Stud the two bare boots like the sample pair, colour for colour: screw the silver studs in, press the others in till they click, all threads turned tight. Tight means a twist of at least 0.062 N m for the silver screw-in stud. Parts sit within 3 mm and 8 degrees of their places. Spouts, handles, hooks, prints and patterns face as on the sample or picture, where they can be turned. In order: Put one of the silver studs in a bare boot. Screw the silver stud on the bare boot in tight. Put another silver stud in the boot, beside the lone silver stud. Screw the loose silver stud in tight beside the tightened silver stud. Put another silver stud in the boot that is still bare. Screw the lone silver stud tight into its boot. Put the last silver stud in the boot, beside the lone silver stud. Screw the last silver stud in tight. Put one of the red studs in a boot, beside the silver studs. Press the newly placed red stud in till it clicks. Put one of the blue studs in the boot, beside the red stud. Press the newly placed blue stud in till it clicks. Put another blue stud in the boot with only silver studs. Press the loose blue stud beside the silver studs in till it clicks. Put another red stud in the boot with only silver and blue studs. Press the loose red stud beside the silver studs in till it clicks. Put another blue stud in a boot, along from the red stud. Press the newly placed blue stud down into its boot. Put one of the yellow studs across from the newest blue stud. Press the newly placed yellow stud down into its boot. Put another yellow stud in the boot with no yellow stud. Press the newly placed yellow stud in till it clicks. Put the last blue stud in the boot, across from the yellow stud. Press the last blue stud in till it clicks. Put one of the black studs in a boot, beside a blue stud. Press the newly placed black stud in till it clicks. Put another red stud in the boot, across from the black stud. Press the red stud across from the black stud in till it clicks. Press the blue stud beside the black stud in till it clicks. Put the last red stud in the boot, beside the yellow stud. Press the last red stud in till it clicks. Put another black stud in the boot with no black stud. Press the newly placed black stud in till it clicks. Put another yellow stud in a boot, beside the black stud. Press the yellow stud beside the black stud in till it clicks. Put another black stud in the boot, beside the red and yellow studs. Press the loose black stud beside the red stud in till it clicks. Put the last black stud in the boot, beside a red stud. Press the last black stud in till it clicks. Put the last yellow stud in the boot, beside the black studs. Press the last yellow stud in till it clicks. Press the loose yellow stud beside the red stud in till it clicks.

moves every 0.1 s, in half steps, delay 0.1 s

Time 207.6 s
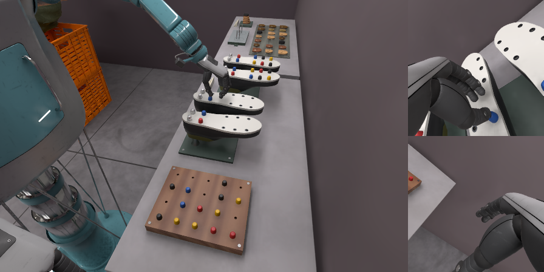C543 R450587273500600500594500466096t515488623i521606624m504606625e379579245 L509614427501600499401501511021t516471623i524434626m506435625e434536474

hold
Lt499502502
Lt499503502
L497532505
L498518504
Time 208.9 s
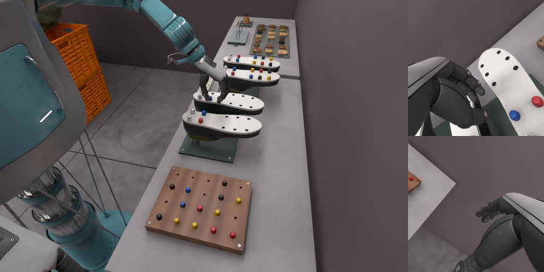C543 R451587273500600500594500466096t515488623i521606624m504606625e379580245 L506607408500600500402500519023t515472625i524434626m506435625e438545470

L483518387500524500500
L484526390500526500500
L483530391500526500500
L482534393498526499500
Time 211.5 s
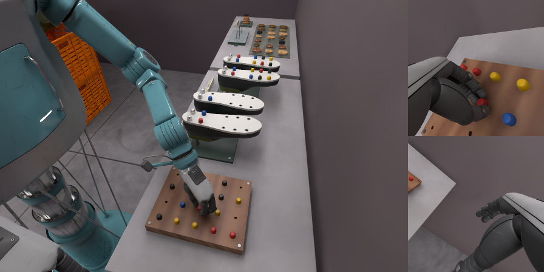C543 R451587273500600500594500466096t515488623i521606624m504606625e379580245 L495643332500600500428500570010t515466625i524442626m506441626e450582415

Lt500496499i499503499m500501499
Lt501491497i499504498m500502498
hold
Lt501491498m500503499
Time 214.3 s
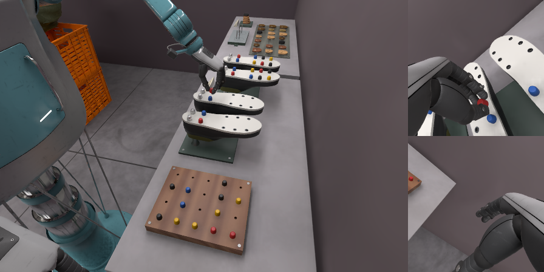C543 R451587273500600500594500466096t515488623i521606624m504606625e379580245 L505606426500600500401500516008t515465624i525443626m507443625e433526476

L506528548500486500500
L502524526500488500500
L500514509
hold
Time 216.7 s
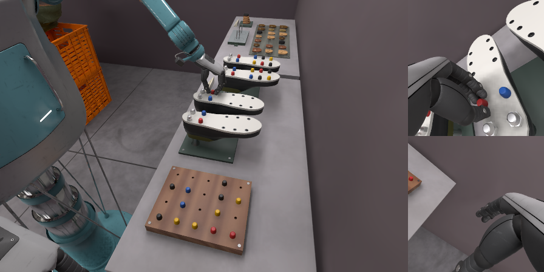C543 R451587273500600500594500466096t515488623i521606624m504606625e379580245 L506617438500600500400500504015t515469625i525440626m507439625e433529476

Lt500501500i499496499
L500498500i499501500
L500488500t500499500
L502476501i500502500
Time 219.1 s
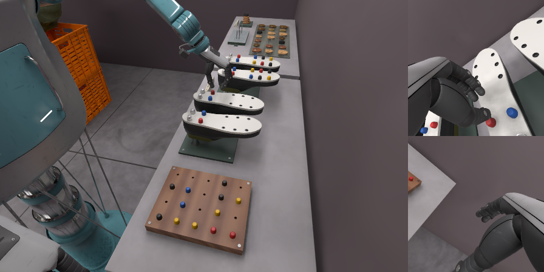C543 R451587273500600500594500466096t515488623i521606624m504606625e379580245 L510607432500600500400500505022t515472625i524435625m507435626e434529475

L469488393500518500500
L468500390500522500500e520564479
L468508390498524499500
L468516390498526499500
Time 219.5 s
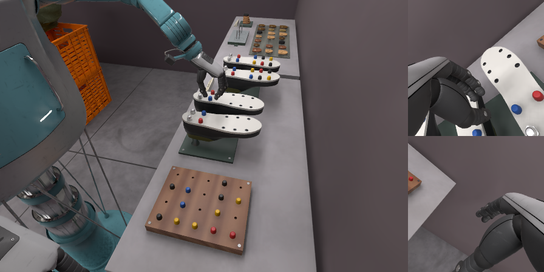C543 R451587273500600500594500466096t515488623i521606624m504606625e379580245 L504605410500600501402500519022t515472625i524435625m507435626e436538473

L469524393499528502500
L469528393500528500500
L469534393500528500500
L470538395500528500500
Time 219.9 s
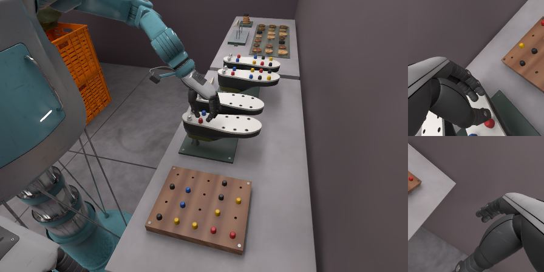C543 R451587273500600500594500466096t515488623i521606624m504606625e379580245 L497610387500600500407500538022t515472625i524435625m507435626e442555464

L471544398500526500500
L470550403500526500500
L471558405500524500500
L474564409498522499500e508546434
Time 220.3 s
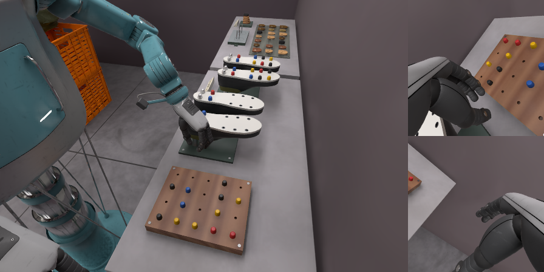C543 R451587273500600500594500466096t515488623i521606624m504606625e379580245 L491620365500600501417500555022t515472625i524435625m507435626e445569449

L475570419498520499500
L480572431500516500500
L486566454500510500500
L492554473
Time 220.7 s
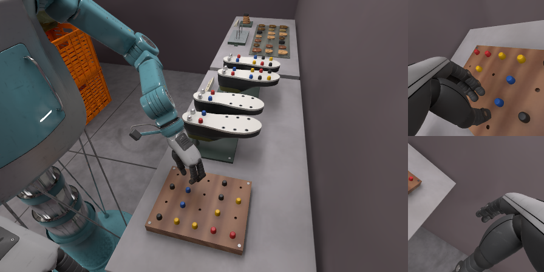C543 R451587273500600500594500466096t515488623i521606624m504606625e379580245 L487635349500600501424500565023t515472625i524435625m507435626e446578436

L496542491
L499530497
L500518500
hold
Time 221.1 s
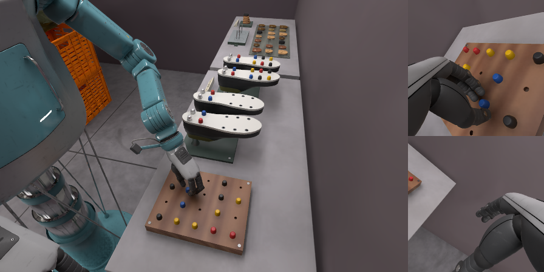C543 R451587273500600500594500466096t515488623i521606624m504606625e379580245 L486643347500600500425500566023t515472625i524435625m507435626e444582431

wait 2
Lt500494500i500504500m500506500
L500502500
Lt500494500i500505500m500506500
Lt500494500i500505500m500506500
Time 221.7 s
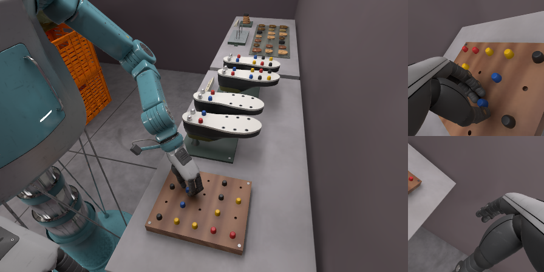C543 R451587273500600500594500466096t515488623i521606624m504606625e379580245 L486643347500600500425500566015t515468625i524438625m507439626e444582431

Lt500494500i500505500m500506500
Lt500499499i500505500m500501499
Lt500496499i500501500m499503499
Lt501491497i499502499m499505498
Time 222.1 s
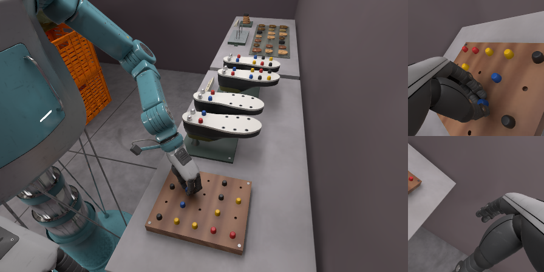C543 R451587273500600500594500466096t515488623i521606624m504606625e379580245 L486643347500600500425500566009t515466626i524442626m507442626e444582431

Lt501490497
L500500500t501491498
L502492501
L502482501t500493498
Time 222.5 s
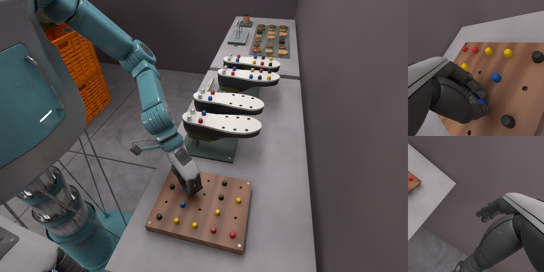C543 R451587273500600500594500466096t515488623i521606624m504606625e379580245 L486643347500600500425500566008t515465625i524442626m506443626e444583431

L507466508i500503499
L513452518
L526438536499496502500
L537430554499490502500
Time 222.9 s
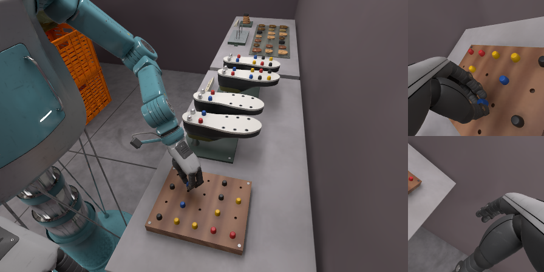C543 R451587273500600500594500466096t515488623i521606624m504606625e379580245 L487637349501600500425500566008t515465625i524442625m506443626e446580434

L547430566500486500500
L548432571500486500500
L549436574500484500500
L553440576500482500500e509448548
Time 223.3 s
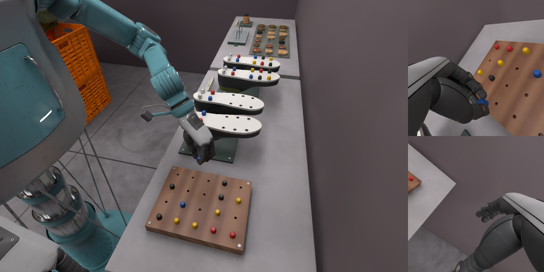C543 R451587273500600500594500466096t515488623i521606624m504606625e379580245 L496622362500600500419500559008t515465625i524442625m506443626e448571444

L553448578502482501500e506448544
L555456579502482501500e502452539
L551474575500482500500
L543490564500484500500
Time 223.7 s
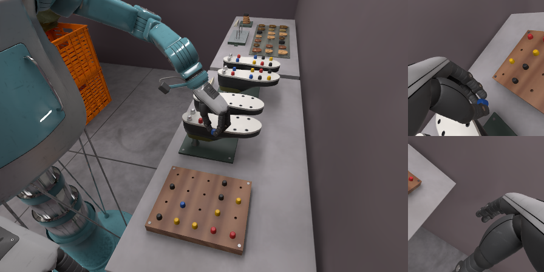C543 R451587273500600500594500466096t515488623i521606624m504606625e379580245 L507611378500600500412500548008t515465625i524442625m506443626e449561453

L529508543500486500500
L516518522500488500500
L505514507
L502506501501498498500
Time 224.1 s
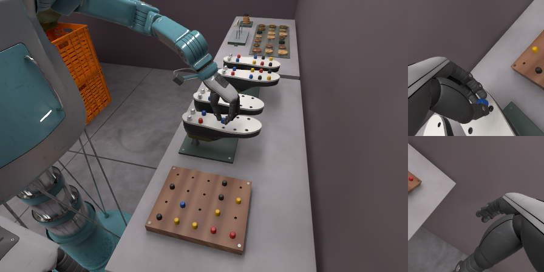C543 R451587273500600500594500466096t515488623i521606624m504606625e379580245 L514611388500600500408500539008t515465625i524442625m506443626e448558456

hold
hold
hold
L498508499
L497518501
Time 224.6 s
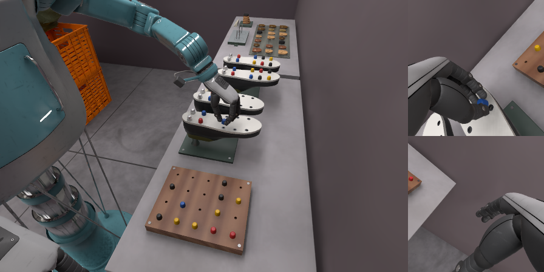C543 R451587273500600500594500466096t515488623i521606624m504606625e379580245 L514612388500600500407500538008t515465625i524442625m506443626e448559456

L499520502
L502516501
L500512500
L500510500
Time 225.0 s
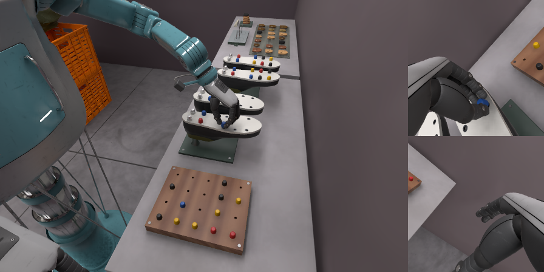C543 R451587273500600500594500466096t515488623i521606624m504606625e379580245 L514615388500600500407500538008t515465625i524442625m506443626e447560456

L500508500
hold
hold
Lt499494498m500503498
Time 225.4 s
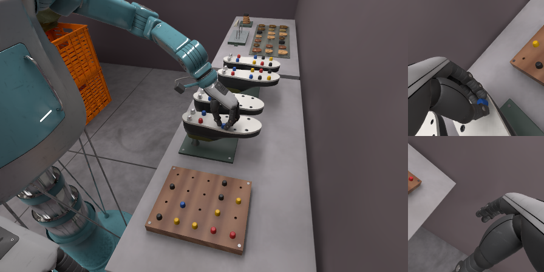C543 R451587273500600500594500466096t515488623i521606624m504606625e379580245 L514617388501600500408501538008t515465625i524442625m506443626e447561456

Lt500498500i500501500m500501500
Lt500501500i500499500m500499500
Lt500501500i500498500m500499500
Lt500502500i500498500m500498500
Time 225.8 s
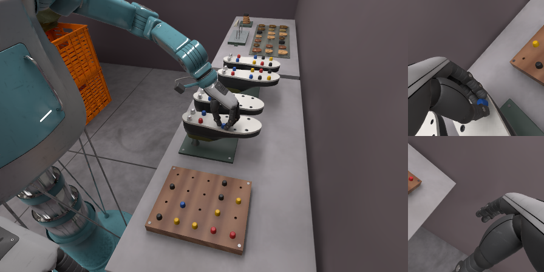C543 R451587273500600500594500466096t515488623i521606624m504606625e379580245 L514617388501600500408501538010t515466625i524442626m506442626e447561456

Lt500502500i500497500m500497500
L500500500t500505500i500494500m500493500
Lt501506500
Lt501506499m500496499
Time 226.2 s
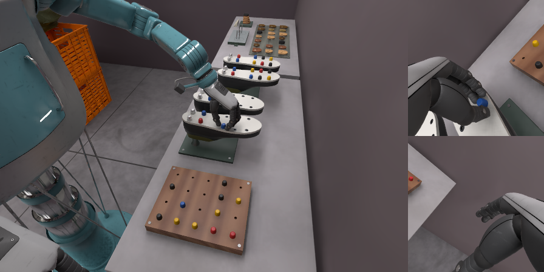C543 R451587273500600500594500466096t515488623i521606624m504606625e379580245 L514617388500600500408500538018t515470625i524437625m506437626e447561456

Lt500502499
hold
Lt500499500
L500498500
L500488500
L501476498t500499500
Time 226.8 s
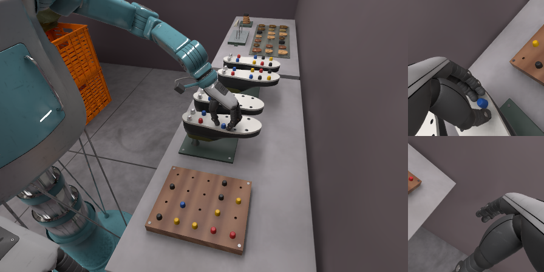C543 R451587273500600500594500466096t515488623i521606624m504606625e379580245 L514617388500600500408500538023t515473624i524435625m506434625e447561456

L506474497
L514480494
L523492492
L524502490
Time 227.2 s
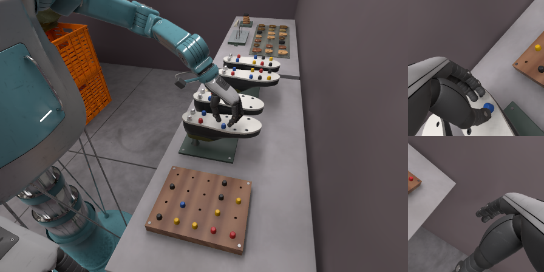C543 R451587273500600500594500466096t515488623i521606624m504606625e379580245 L515612388500600500407500538022t515472624i524435625m506434625e448559455

L514516494
L506524501
L500528504
L498536508
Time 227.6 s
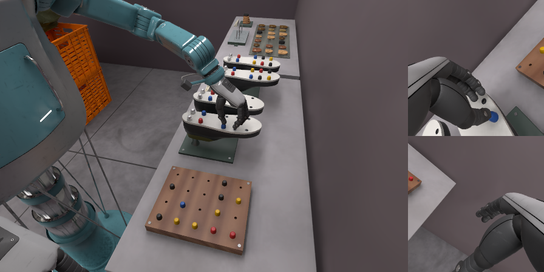C543 R451587273500600500594500466096t515488623i521606624m504606625e379579245 L519613386501600500408501538022t515471624i524435625m506434625e450561453

L498538508t499502501
hold
Lt498504502
hold
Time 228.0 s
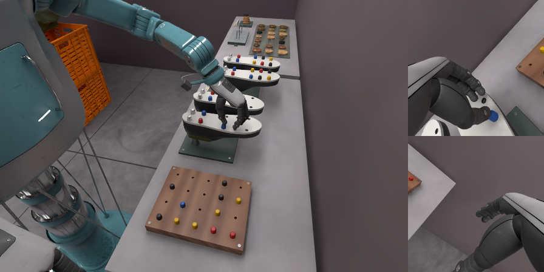C543 R450587273500600500594500466096t515488623i521606624m504606625e379579245 L519614386501600499408501538020t516469623i524435625m506434625e450561452

Lt498505502
L498526504t497505502
L497508501
L498490490t497506502
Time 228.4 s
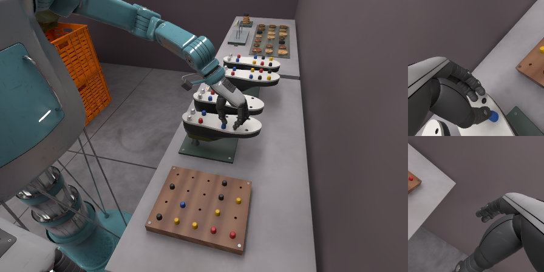C543 R450587273500600500594500466096t515488623i521606624m504606625e379580245 L519613386500600500408500538021t515470624i524435625m506434625e450561452

L500476479
L501476455498502499500t500502500
L504494429500506500500t501498499
L506520412500512500500
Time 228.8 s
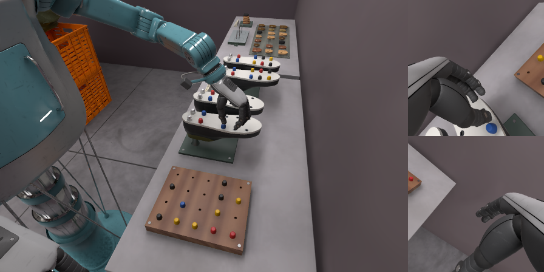C543 R451587273500600500594500466096t515488623i521606624m504606625e379580245 L519610380500600500408500539025t514475625i524435625m506434625e452562450

L509536407500514500500t501498499
L508546409501516498500e522526425
L505552410501516498500e517522425
L506558412498516499500
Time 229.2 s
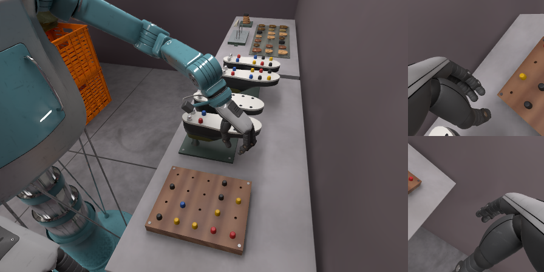C543 R451587273500600500594500466096t515488623i521606624m504606625e379579245 L521619358500600501413500550023t515472624i524435625m506434625e458569430

L507562415498516499500
L505564423500516500500
L505564432500514500500
L504558450498510499500
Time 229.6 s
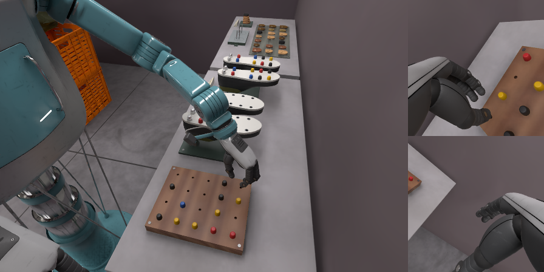C543 R451587273500600500594500466096t515488623i521606624m504606625e379579245 L522631343499600500419499558023t515472624i524435625m506434625e460572418

L501552469
L501540485
L500532496
L500522500
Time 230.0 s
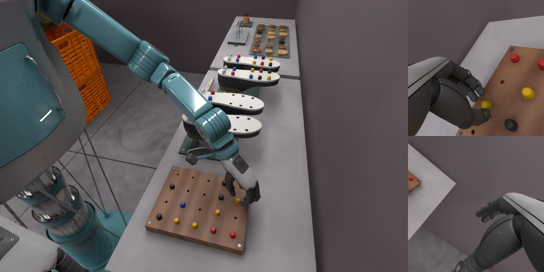C543 R451587273500600500594500466096t515488623i521606624m504606625e379579245 L523641337500600500421500561023t515472624i524435625m506434625e459574407

hold
hold
hold
L500502500t500496500i500505500m500505500
L500504500
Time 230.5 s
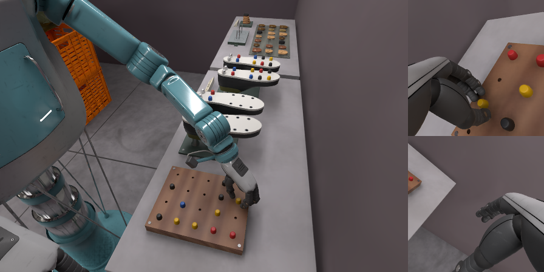C543 R451587273500600500594500466096t515488623i521606624m504606625e379579245 L523643337500600500421500561021t515471624i524436626m506435625e458575406

Lt500496500i500506500m500505500
Lt500496500i500506500m500505500
Lt500496500i500506500m500505500
Lt500496500i499506500m500505500
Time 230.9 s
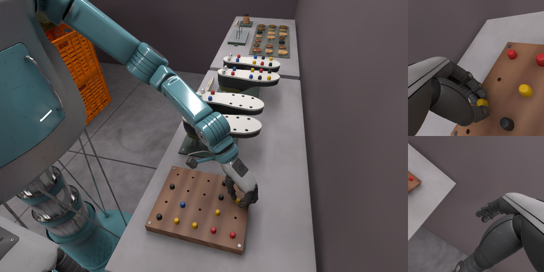C543 R451587273500600500594500466096t515488623i521606624m504606625e379579245 L522643337500600500421500561010t515467624i525443626m506442626e458575405

Lt500499500i499502500m500501500
Lt501495499i499503499m500501499
Lt501492497i499503498m500502498
hold
L500492500t501492498i499505499m500504499
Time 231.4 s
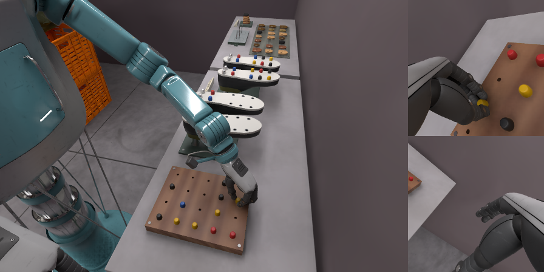C543 R451587273500600500594500466096t515488623i521606624m504606625e379579245 L522643337500600500421500561008t515466625i524444626m506443625e458575405

L499482502i499506499
L501464512
L500448525
L498432546500496500500
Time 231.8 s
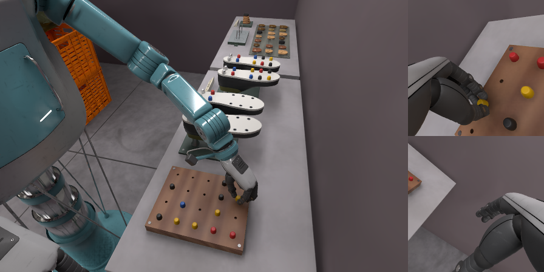C543 R451587273500600500594500466096t515488623i521606624m504606625e379579245 L522639338500600500421500561008t515466624i524444626m507443626e459574408

L495424565500492500500e506478582
L493424580500488500500
L493428589500486500500
L494436596502486501500
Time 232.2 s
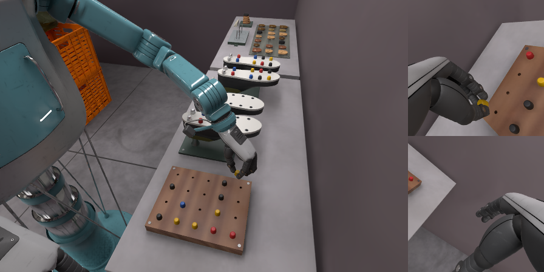C543 R451587273500600500594500466096t515488623i521606624m504606625e379579245 L521622353501600500417501555007t515466625i524445626m507443626e459569429

L495442599501484503500
L493450603499484502500
L493458607500482500500
L493468610502482501500
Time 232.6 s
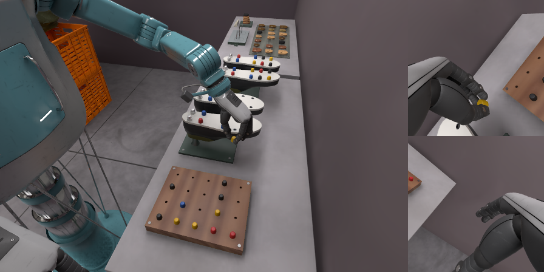C543 R451587273500600500594500466096t515488623i521606624m504606625e379579245 L520612372500600500412500547007t515466625i524445626m507443626e455564443

L493480610501484503500
L494498601499486502500
L493512585500486500500
L496522554500488500500
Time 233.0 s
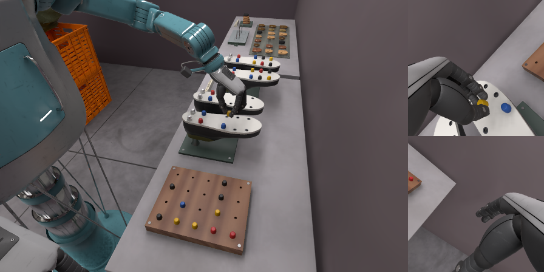C543 R451587273500600500594500466096t515488623i521606624m504606625e379579245 L518607394500600500407500536007t515466625i524445626m507443626e447555459

L499524527502490501500
L500518509
L501508503500498500500
hold
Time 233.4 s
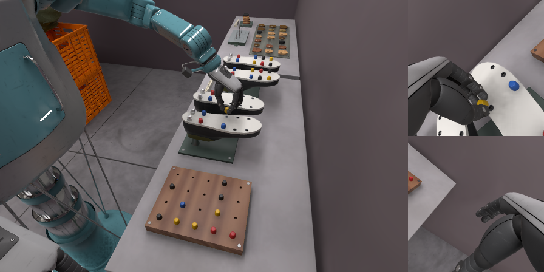C543 R451587273500600500594500466096t515488623i521606624m504606625e379579245 L517612402500600500404500529007t515466625i524445626m507443626e444554462

hold
hold
L501508498
L501518498e504502497
L498520499
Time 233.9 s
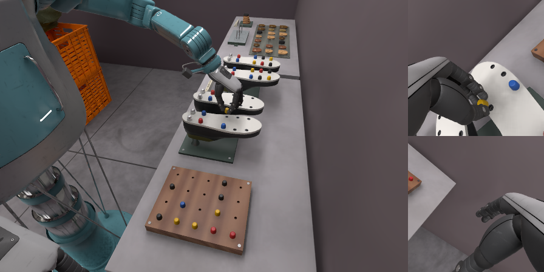C543 R451587273500600500594500466096t515488623i521606624m504606625e379580245 L517613402500600500404500529007t515466625i524445626m507443626e444554462

L500516500
L499514502
L500512500
hold
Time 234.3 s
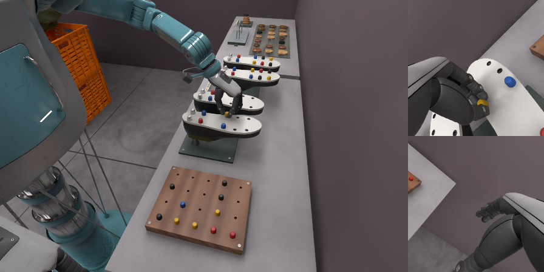C543 R451587273500600500594500466096t515488623i521606624m504606625e379580245 L517616402500600500404500529007t515466625i524445626m507443626e444555461

hold
hold
Lt500496499i500502499m500502499
Lt499500500i500501500m500501500
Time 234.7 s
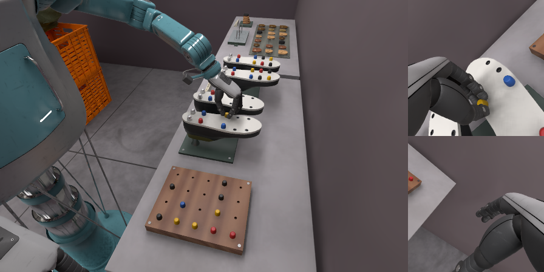C543 R451587273500600500594500466096t515488623i521606624m504606625e379580245 L517617402500600500404500529007t515466625i524445626m507443626e444555461

Lt500501500i500499500m500499500
Lt500502500i499498500m500498500
Lt500502500i499497500m500497500
Lt500503500i500497500m500497500
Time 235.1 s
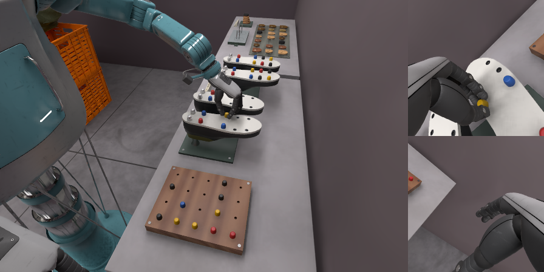C543 R451587273500600500594500466096t515488623i521606624m504606625e379580245 L517617402500600500404500529011t515468625i524443626m507442626e444555461

Lt500506500i500490500m500493500
Lt501503499i500492499
Li500495499
Lt500499500
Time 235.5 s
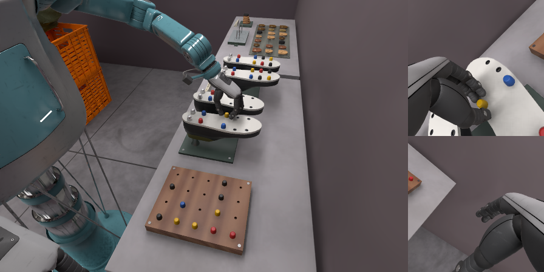C543 R451587273500600500594500466096t515488623i521606624m504606625e379580245 L517617402500600500404500529022t515473625i524435626m507436626e444555461

L500494500
L500482500
L504474500
L511476497
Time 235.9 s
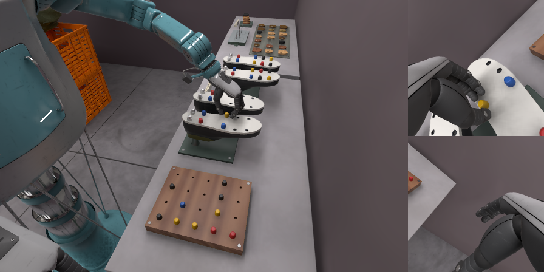C543 R451587273500600500594500466096t515488623i521606624m504606625e379580245 L518614402500600500404500529023t515472625i524434625m507434626e445554462

L516486495
L523496492
L521510495
L511522501
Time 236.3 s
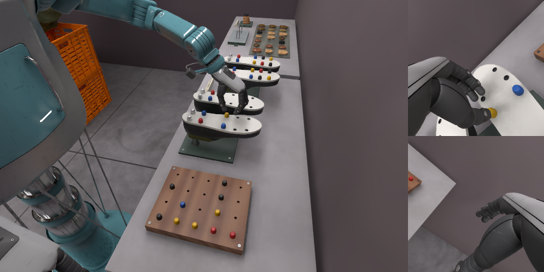C543 R451587273500600500594500466096t515488623i521606624m504606625e379580245 L521612401500600500404500529023t515472625i524434625m507434626e446555460

L501528503
L496534507
L496538507
hold
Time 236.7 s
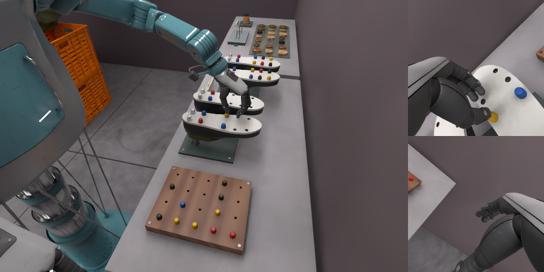C543 R450587273500600500594500466096t515488623i521606624m504606625e379580245 L522614401501600499404501529021t516470624i524434625m507434626e447556459

Lt499503501
Lt499504501
hold
L497534505t498504502
L497516501t498505502
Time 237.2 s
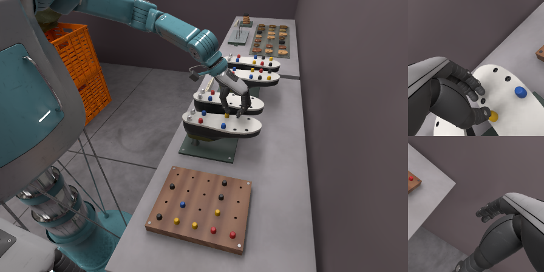C543 R450587273500600500594500466096t515488623i521606624m504606625e379580245 L522614401500600499404500529021t516470623i524434625m507434626e447556459

L497496496
L496482482
L491468461t499504501
L483476430501506498500t501499500
